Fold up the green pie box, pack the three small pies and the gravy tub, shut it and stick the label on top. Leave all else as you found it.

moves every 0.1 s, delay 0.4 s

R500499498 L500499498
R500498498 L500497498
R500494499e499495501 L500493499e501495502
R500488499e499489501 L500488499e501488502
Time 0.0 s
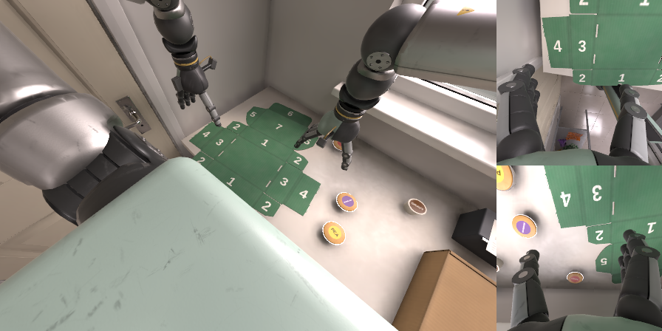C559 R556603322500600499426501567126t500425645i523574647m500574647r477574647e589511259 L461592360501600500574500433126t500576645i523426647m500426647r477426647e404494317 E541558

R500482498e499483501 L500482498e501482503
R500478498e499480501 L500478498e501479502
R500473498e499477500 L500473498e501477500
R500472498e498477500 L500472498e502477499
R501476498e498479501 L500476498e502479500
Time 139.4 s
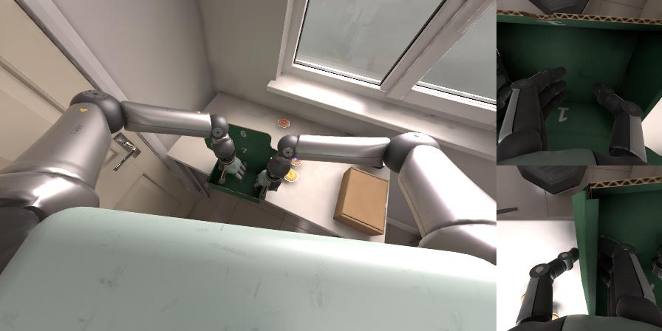C562 R518682319489599504407488536003t500493641i523514645m500514645r477514645e593582299 L481676335507600501407506536040t500530645i523472646m500472646r477472647e411571325 E507561

R499514499497500493500e475501507
hold
R500511499
R501509499500500501500e499500501
R501506498500500502500e502498501
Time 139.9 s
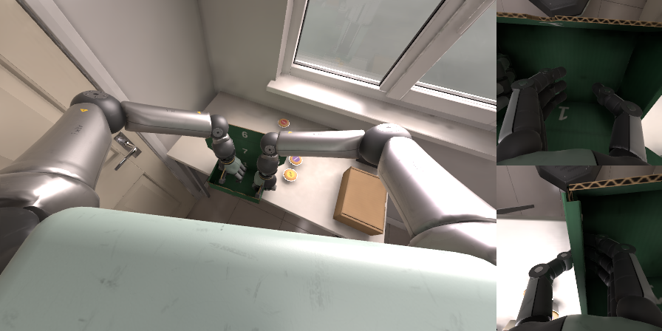C562 R517683320504600499407504536003t500492641i523513644m500513644r477513645e580581306 L481676336507600502407506536040t500530645i523472646m500472646r477472647e411571326 E507561

R501503498500500502500
R500503499
R500503499
hold
hold
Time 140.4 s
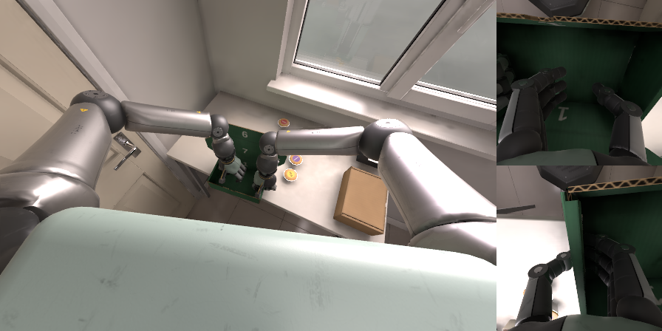C562 R518683319503600499407504536004t500492641i523513644m500513645r477513644e579579307 L481676336507600501407506536040t500530645i523472646m500472646r477472647e411571325 E507561

R500503500500501500500 L500499502
R499503509500502500500 L499494511500501500500
R497503520500502500500 L499488522500502500500
R497502525500503500500 L498486527500503500500
R497502527500503500500 L498486528500503501500
R497502527500503500500 L498486528500503501500
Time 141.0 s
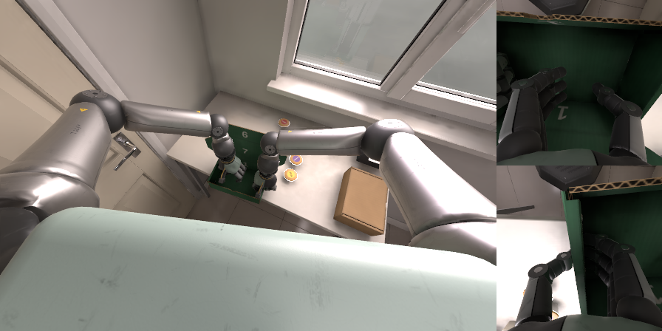C562 R518683319503600499407503536004t500492641i523513645m500513645r477513645e580579307 L481676337507600501407506537040t500530645i523472646m500472646r477472647e411571325 E507561

R497501526500503500500 L499486527500503500500
R497501525501504499500 L498485527500503500500e508487505
R497501525501504499500 L498486526500503500500
R497501525500503500500 L498486527500503500500
R498500524500503500500 L498487524500502500500
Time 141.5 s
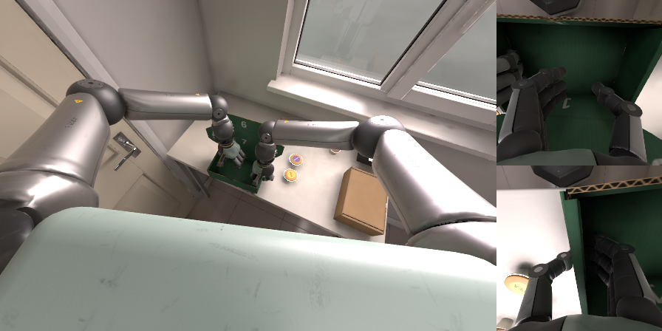C562 R516683333502600498409503541004t500492641i523513645m500513645r477513645e575578308 L480668351507600501409506541040t500530645i523472646m500472646r477472647e413565327 E507561

R499500515 L500491515
L500497504500501500500
hold
hold
L501499499
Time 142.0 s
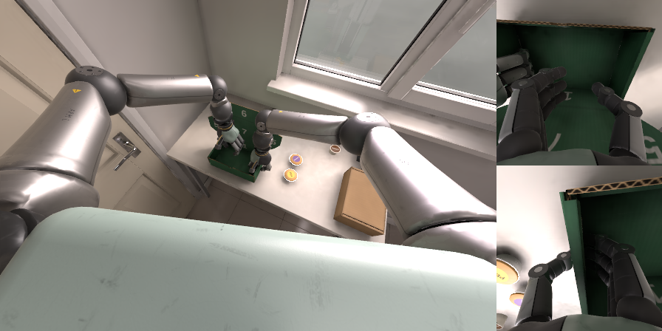C562 R514682346503600498411503546004t500492641i523513645m500513645r477514645e567577310 L479661365508600500411507546040t500530645i523472646m500472646r477472647e417560329 E507561

R504501498 L504499498 B501501502
R507501496500501500500 L507499497500501500500 B502502504
R511501494500502500500 L511500496500502500500 B503502507
R514501492500502500500 L514500495500502500500 B504503511
R518501490499503500500e515498498 L518499494501502500500 B506505514
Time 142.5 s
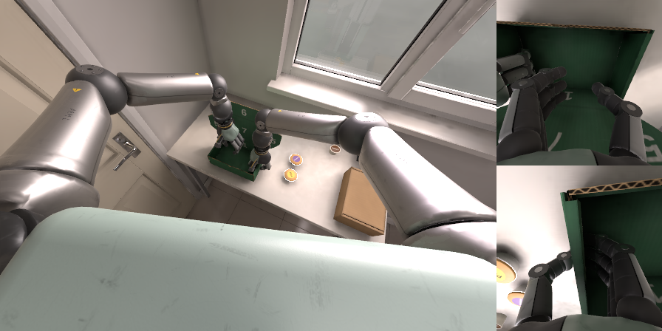C562 R514683346503600499411503546004t500492641i523513645m500513645r477514645e566577310 L479661366508600500412507546040t500530645i523472646m500472646r477472647e418559329 E507561

R520501488499503499500 L521499493501503500500 B507506516
R521501487500504499500 L523500492500504500500 B508506518
R523501485500504500500 L525500490500504500500 B509507520
R525501484500505500500 L527499489500504500500 B510508522
R525501484500505500500 L528499489500505500500 B510508522
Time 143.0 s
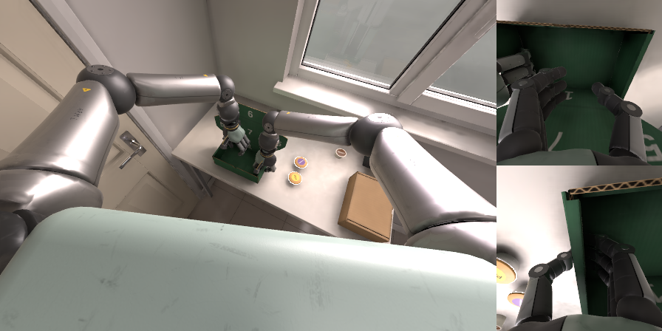C562 R521683343502600498413503549004t500492641i523513645m500513645r477514645e573577308 L486661363508600501413506550040t500530645i523472646m500472646r477472647e422560330 E507561

R525501483500505500500 L528499488500505500500 B509508523
R524501483500504499500 L527499488500504500500 B509507523
R523501483499504499500 L526499487500504500500e524499501 B509507522
R522501483499504500500 L525499487500504500500 B509507521
R521501484500504500500 L523499489500504500500 B509507519
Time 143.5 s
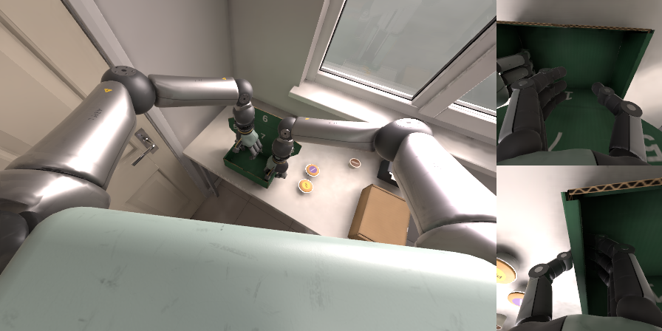C562 R533683334502600498417502556004t500492641i523513645m500513645r477514645e588577303 L501661358507600500418506557040t500530645i523472646m500472646r477472647e433561331 E507561

R518501485500504500500e517497491 L520499489500504500500 B508506517
R516501486500504500500 L517499490500503500500 B507505515
R513501489500503499500 L514499491500502500500 B505505513
R510501491 L511499493500502500500 B504504510
R506501494500501500500 L507499495 B503502507
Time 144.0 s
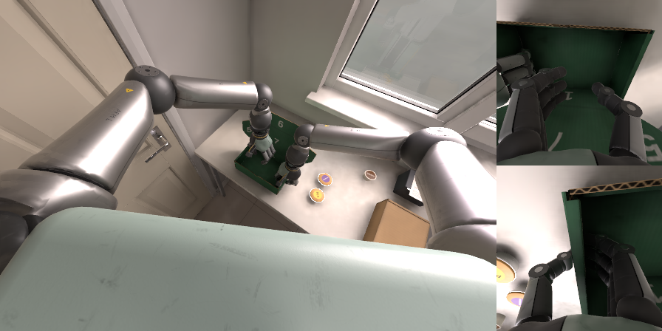C562 R544683326502600498421503562004t500492641i523513645m500513645r477514645e600577297 L514661352507600499422506562040t500530645i523472646m500472646r477472647e445561331 E507561

R503501496499501500500 L503500497 B502501504
hold
hold
hold
R499499499500500500500 L499499499 E497499
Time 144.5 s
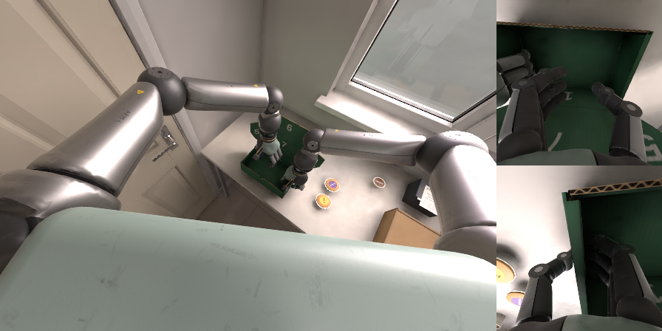C562 R550683321502600498424503565004t500492641i523513645m500513645r477514645e606575293 L520661348507600499424506565040t500530645i523472646m500472646r477472647e451562330 E507561

E481498
E452495
Rt500521488i500487495m500487495r500487495 E419493
E395491
E389490
E402491
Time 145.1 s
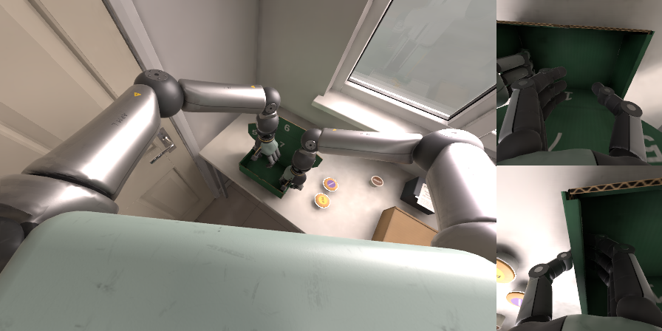C561 R546683323502600498422503562004t500492641i523513645m500513645r477514645e603576298 L516661349507600499422506562040t500530645i523472646m500472646r477472647e446562328 E504561

E432494
hold
hold
hold
hold
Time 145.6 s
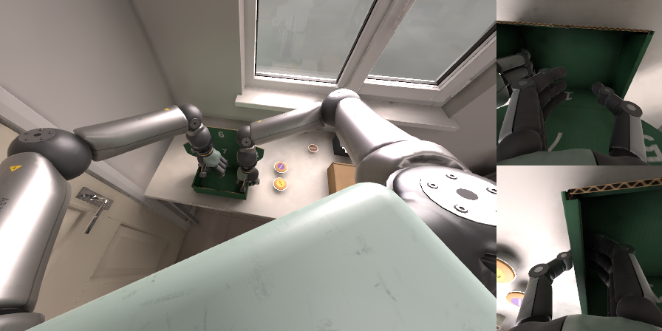C559 R495683335502600499401503515004t500492642i523513645m500513645r477514645e558576341 L456662343507600502401506515040t500530645i523472646m500472646r477472647e406563290 E475558

hold
hold
Rt500520489i500488495m500489495r500488495 L481498499t500501500i500499500m500499500r500499500
Rt500509496i500495498m500495498r500495498 L461496500501500501500t500505500i500496500m500495500r500495500
Rt500499500i500500501m500500501r500500501 L449495500502499502500t500508500i500492500m500492500r500492500
Ri500501500m500501500r500501500 L448495499501499502500t500511500i500490500m500490500r500490500
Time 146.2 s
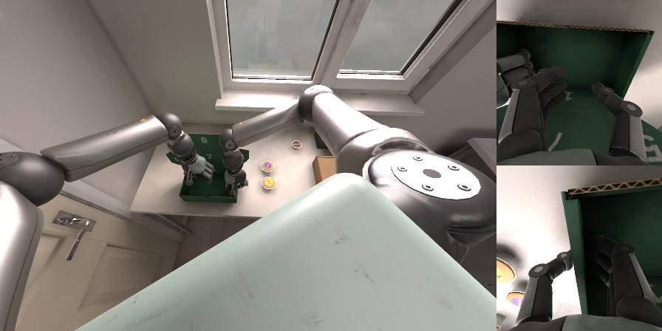C558 R487684335503600499400503507004t500492642i523513645m500513645r477514645e548576346 L447662339506600503400506507040t500530645i523472646m500472646r477472647e401563282 E470558

L447495500501499502500t500512500i500489500m500489500r500489500
R500497499t500500499i500501499m500501499r500501499 L448494500501499502500t500512500i500488500m500488500r500488500
R500479499t500499500i500502500m500502500r500502500 L448495500502500502500t500510500i500490500m500490500r500490500
R501459499t500493500i500506500m500506500r500507500 L450498500502500502500t500507500
R506448500t500484502i500510501m500510501r500510501e508460510 L460511499
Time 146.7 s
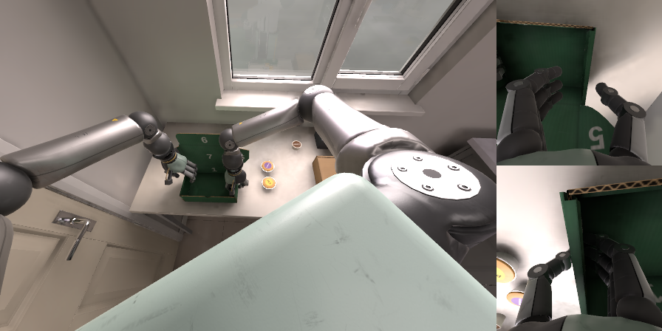C558 R487683335503600499400503507007t500490642i523514646m500515646r477515646e548576346 L425660340504600504400504506056t500537645i523464646m500464647r477464647e392560277 E470558

R516450499t500482502i500513501m500513501r500513501e511450510 L473522499e503510501
R533465500500500500500t500483502i500513501m500513501r500513501e529462504 L486518499
R549483501500500501500t500485501i500513500m500513500r500513500e548482496
R557495503t500486501i500513500m500513500r500512500
R558499507500499501500t500486500i500513500m500513500r500512500
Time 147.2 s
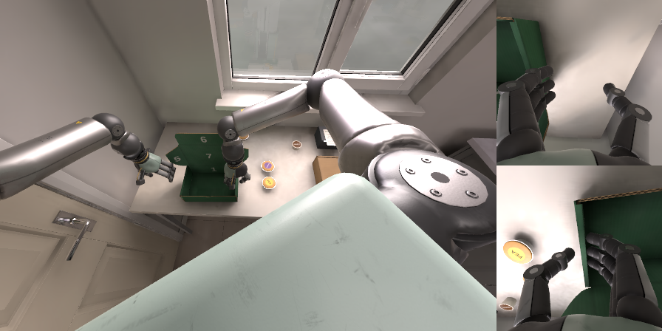C558 R489666335502600500400502507023t500481643i523522646m500522646r477523646e551567349 L400662341501600507400501505078t500549645i523453646m500453647r477453647e384559271 E470558

R555501513t500486500i500512500m500512500r500512500 L501499499
R551501520
R546500530501500500500m500504500r500504500
R541499537
R536499542
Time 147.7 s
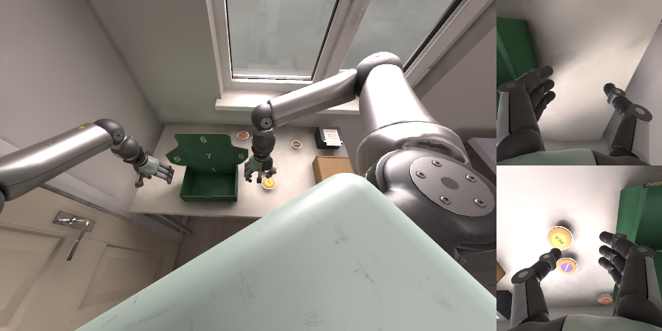C558 R515660336500600500400500506064t500460645i523541647m500541647r477541646e576556345 L397665341501600507400500505079t500549645i523452646m500453647r477453647e384561271 E470558

R533499545
R531498546
R530498546
R530498546
R531498546e492497507
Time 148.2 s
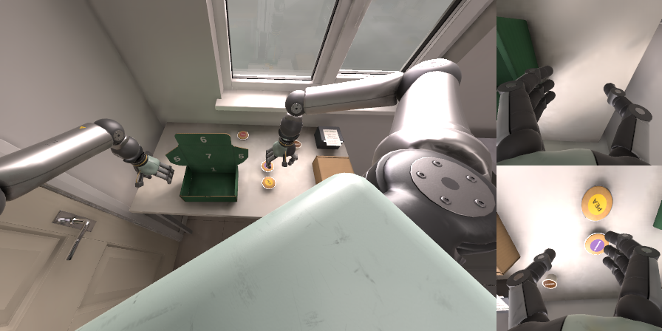C558 R538660355500600500400500506077t500452645i523547646m500547647r477547646e598554333 L397665341501600507400500505079t500549645i523452646m500453647r477453647e384561271 E470558

R530498545
R530498546501499500500
R530504544
R526512539
R517528525
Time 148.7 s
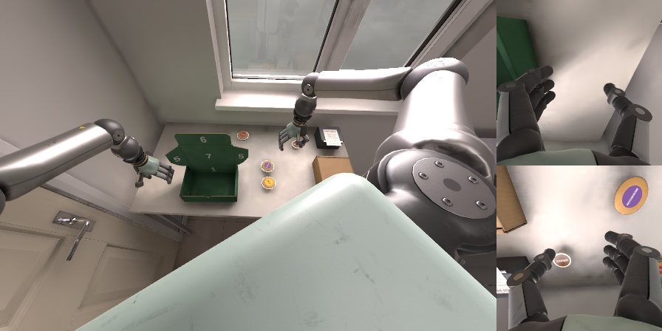C558 R555660380500600500400500506077t500452645i523547646m500547647r477547646e600553332 L397666341501600507400500505079t500549645i523452646m500453647r477453647e384561271 E470558

R506537509
R501527500501500499500
hold
hold
hold
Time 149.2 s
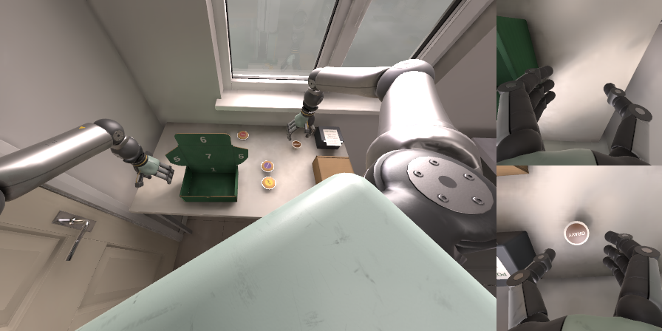C558 R568669399500600499400500505077t500452645i523547646m500547647r477547646e590557338 L397666341501600507400500505079t500549645i523452646m500453647r477453647e384561270 E470558

hold
hold
hold
L499499498
R499498498
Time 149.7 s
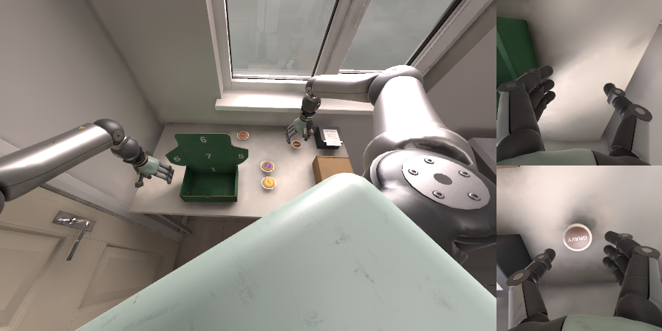C558 R569673399500600500400500505077t500452645i523547646m500547647r477547646e588560339 L397665341501600507400500505079t500549645i523452646m500453647r477453647e384561271 E470558

L499499498
hold
hold
R502509496t500504500i500496500m500496500r500496500
R503519493t500506500i500495500m500495500r500495500
R502522494i500495500m500495500r500495500
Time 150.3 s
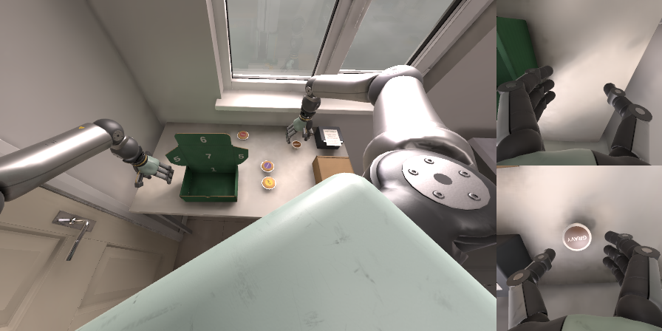C558 R569673399500600500400500505077t500452645i523547646m500547647r477547646e588560339 L397665341501600507400500505079t500549645i523452646m500453647r477453647e384561270 E470558

R500519497t500505500i500495500m500495500r500495500
R499511499t500505500i500495500m500495500r500495500
Rt500505500i500495500m500495500r500495500
Rt500505500i500495500m500495500r500495500
Rt500505500i500495500m500495500r500495500
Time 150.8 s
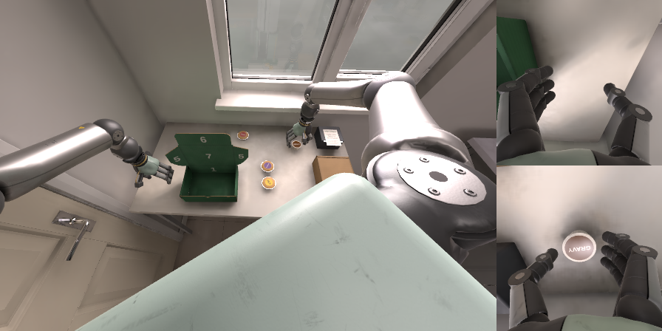C558 R569681398500600500400500505068t500457645i523542646m500542647r477542646e587564339 L397665341501600507400500505079t500549645i523452646m500453647r477453647e384561270 E470558

Rt500505500i500495500m500495500r500495500
R500499498t500505500i500495500m500495500r500495500
Rt500505500i500495500m500495500r500495500
Rt500505500i500495500m500495500r500495500
Rt500501500i500495500m500499500r500495500
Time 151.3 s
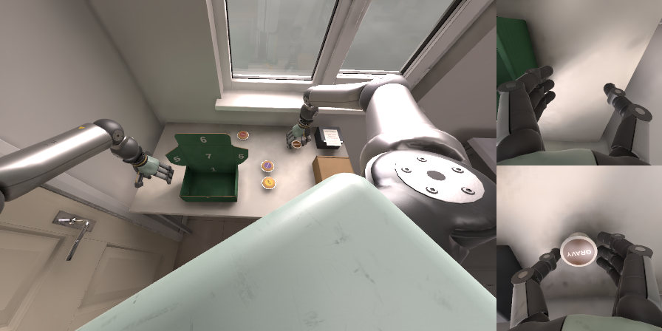C558 R569683398500600500400500505055t500463645i523535646m500535647r477535646e585566339 L397666341501600507400500505079t500549645i523452646m500453647r477453647e384561270 E470558

Rt500499500i500495500r500495500
Ri500495500r500495500
Ri500495500r500495500
Ri500501500r500495500
Ri500501500r500495500
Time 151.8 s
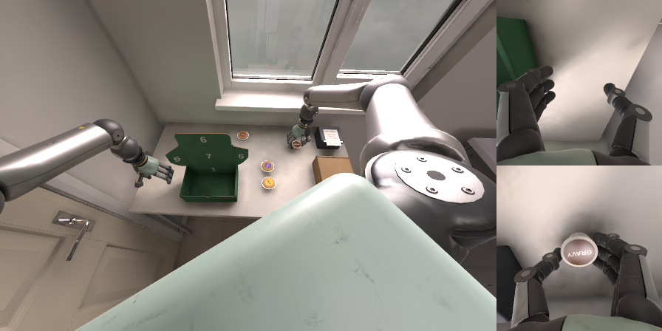C558 R569683398500600500400500505047t500467645i523528646m500532647r477528647e585566339 L397666341501600507400500505079t500549645i523452646m500453647r477453647e384561270 E470558

Rr500495500
Rr500495500
Rr500495500
Rr500495500
Rr500495500
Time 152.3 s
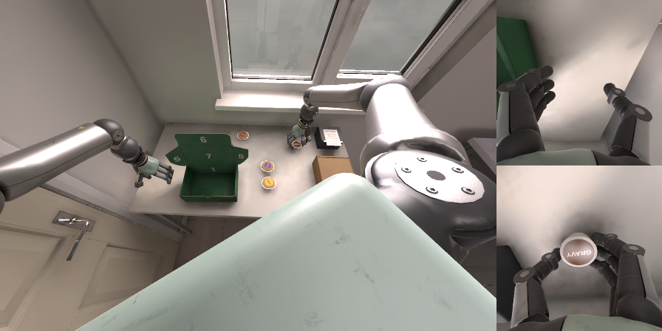C558 R569683398500600500400500505048t500466645i523527647m500532647r477521647e585566339 L397666341501600507400500505079t500549645i523452646m500453647r477453647e384561270 E470558

Rr500495500
Rr500495500
Rr500495500
Rr500494500
Rr500494500
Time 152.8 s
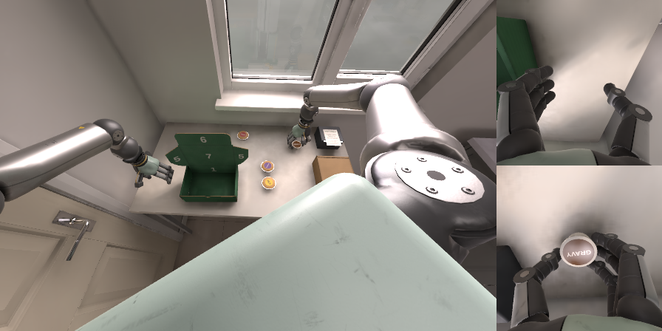C558 R569683398500600500400500505048t500465645i523527647m500532647r477514647e585566339 L397666341501600507400500505079t500549645i523452646m500453647r477453647e384561270 E470558

Rr500493499
Rt500504500i500498500m500498500r500498499
hold
Ri500497499r500500499
Rt500504499i500496499m500497499
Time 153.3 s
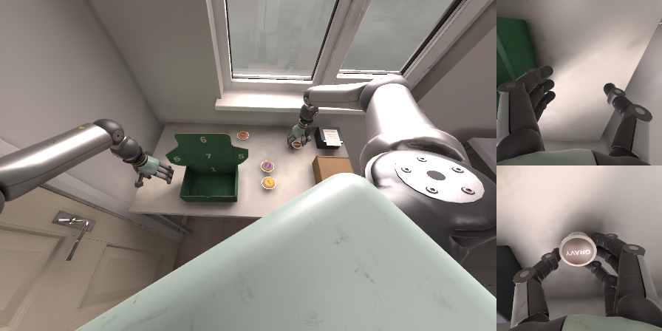C558 R569683398500600500400500505048t500465645i523527647m500531647r477509648e585566339 L397666341501600507400500505079t500549645i523452646m500453647r477453647e384561270 E470558

hold
hold
R500478498t500504499i500496499r500499500e504487501
R499458498m500498500e512476498
R497447494e517473496
R493449486
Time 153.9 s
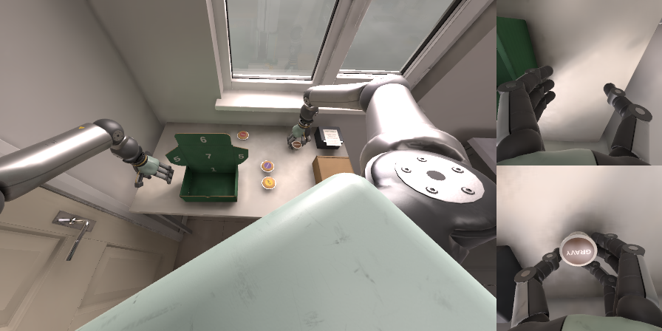C558 R569683398500600500400500505045t500467645i523526647m500530646r477506646e585566339 L397666341501600507400500505079t500549645i523452646m500453647r477453647e384561270 E470558

R484461474t500505499
R475478462m500497499
R469491455i500495499
R468498454t500505499
R468501453m500497500r500499499
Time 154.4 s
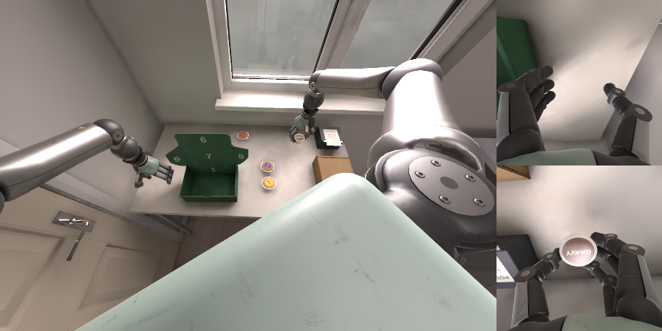C558 R568664395500600501400500505045t500467645i523526647m500530647r477506646e594555335 L397666341501600507400500505079t500549645i523452646m500453647r477453647e384561270 E470558

R468501452
R469500453e495500504
R468500453i500496499e491500507
R466500456t500504500m500498500r500500501e487502510
R464501457e479506514
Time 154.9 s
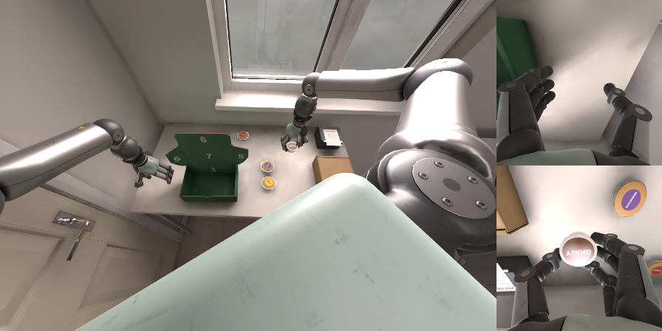C558 R552659374501600501400501505045t500467645i523526647m500530646r477505646e601553330 L397666341501600507400500505079t500549645i523452646m500453647r477453647e384561271 E470558

R460501460e472506518
R457501463r500500499e465506521
R453500468e456505523
R451500472
R449499479
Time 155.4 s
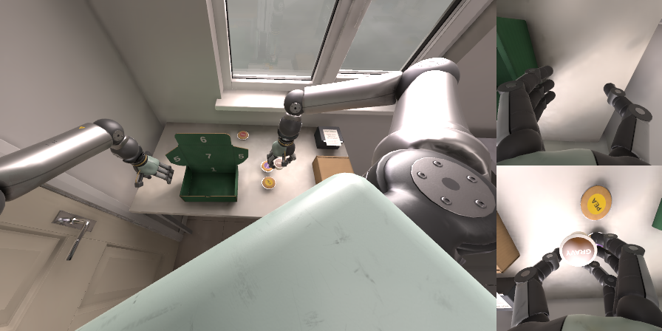C558 R533660350501600501400501505045t500467645i523526647m500530647r477506646e596554334 L397665341501600507400500505079t500549645i523452646m500453647r477453647e384561271 E470558

R446499483499500501500
R445499487 L500499498
R445499490e440504507
R445499491e438496504
R445499493e439491500
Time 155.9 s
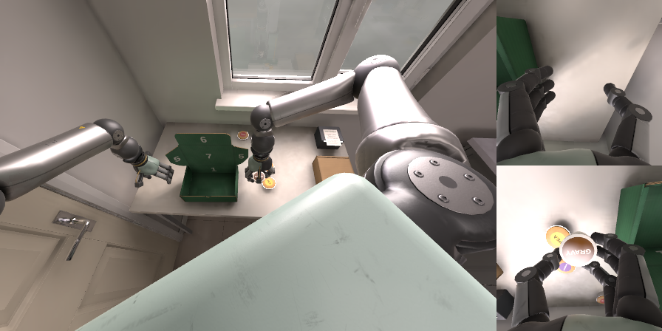C558 R508660336501600501400501505045t500467645i523526647m500530647r477506646e573558346 L397666341501600507400500505079t500549645i523452646m500453647r477453647e385561271 E470558

R446499494e441496495
R446498494e446502491
R448499494e449504488
R456499495t500504499
R474499496
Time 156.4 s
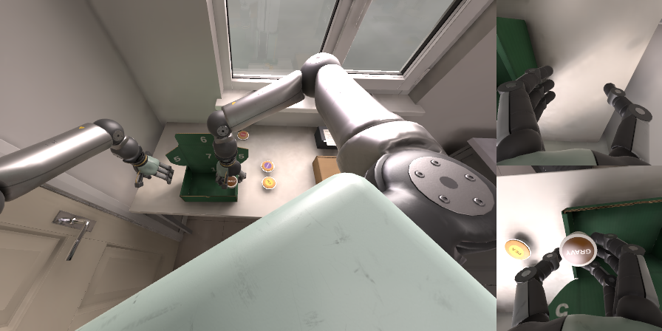C558 R478661331500600500400500505045t500467645i523526647m500530647r477506646e542558350 L397666341501600507400500505079t500549645i523452646m500453647r477453647e385561271 E470558

Rr500500501
R501499499
hold
R502502500
R501517501
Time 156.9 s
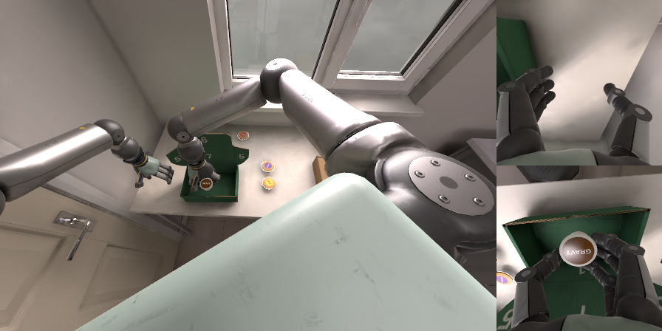C558 R454661330501600500400501505045t500467645i523526647m500530647r477506646e519559346 L397666341501600507400501505079t500549645i523452646m500453647r477453647e385561271 E470558

R501534502
R501541502
R501538501t500505499m500497499r500499499
R502529499e494516494
R502520498e495509496
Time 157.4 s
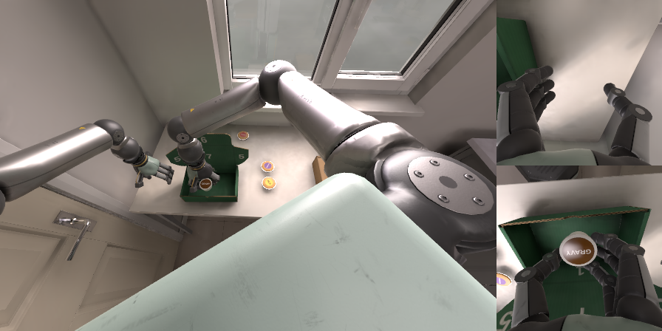C558 R454664330500600500400500505045t500467645i523526647m500530647r477506647e518561345 L397666341501600507400501505079t500549645i523452646m500453647r477453647e385561271 E470558

R501509499e496507497
Rt500504499m500498500r500501500e499503499
R501499500
hold
hold
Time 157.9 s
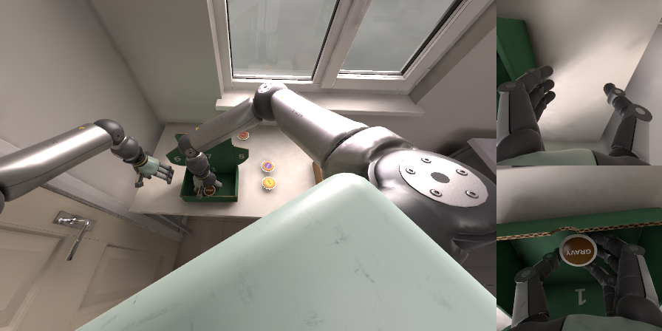C558 R454682331500600500400500505045t500467645i523526647m500530646r477505646e516571342 L397666341501600507400501505079t500549645i523452646m500453647r477453647e385561270 E470558

hold
R501499499
R502499499
hold
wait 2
Rt500502500i500498500m500499500
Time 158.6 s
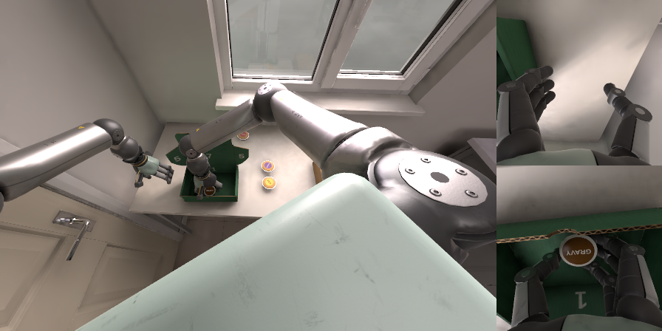C558 R454682331500600500400500505045t500467645i523526647m500530647r477506646e516571342 L397665341501600507400501505079t500549645i523452646m500453647r477453647e385561271 E470558

Rt500499500i500499500m500499500
Ri500501500m500501500
Rt500499500r500501500
Rt500499500i500501500m500502500r500502500
Rt500499500i500501500m500502500r500503500
Rt500495500i500505500m500505500r500507500
Rt500492500i500510499m500508500r500516500
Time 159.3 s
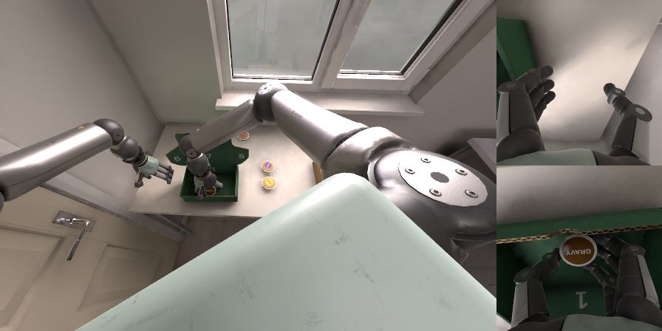C558 R455682331500600500400500505047t500466645i523527647m500531647r477506646e516571342 L397665341501600507400501505079t500549645i523452646m500453647r477453647e385561271 E470558

Rt500489500i500511500m500510500r500520501
Rt500488500i500511500m500511500r500522501
Rt500487500i500511500m500512500r500522501
Rt500487500i500511500m500512500r500523500
Rt500487500i500512500m500512500r500521500
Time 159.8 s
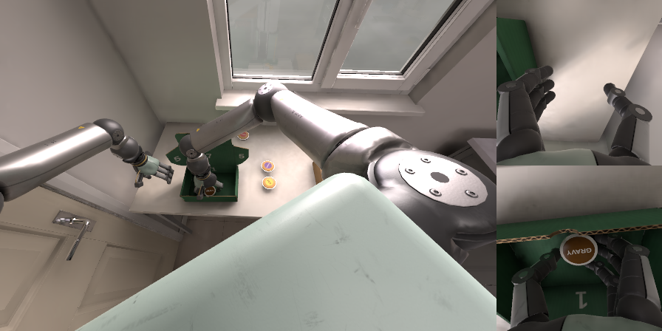C558 R455682331500600500400500505058t500461645i523534647m500537647r477517646e516571342 L397665341501600507400501505079t500549645i523452646m500453647r477453647e385561271 E470558

Rt500491500
Rt500496500m500503500
hold
Rt500501500m500498500
Rt500502500
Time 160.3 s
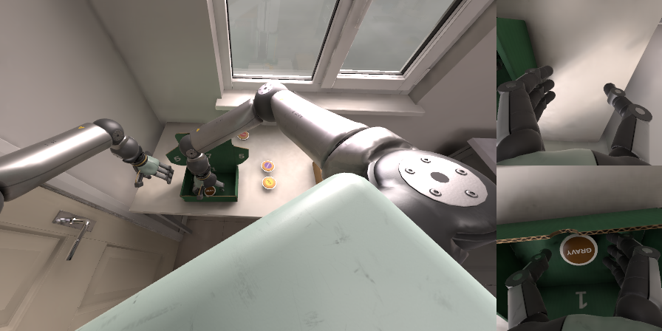C558 R455682331500600500400500505093t500444645i523551647m500554647r477549647e516571342 L397665341501600507400501505079t500549645i523452646m500453647r477453647e385561271 E470558

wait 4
R501489499
R501469499
R504454500
R511450500501500500500e512471510
R525459500503501500500e521473511
R541475501504501500500
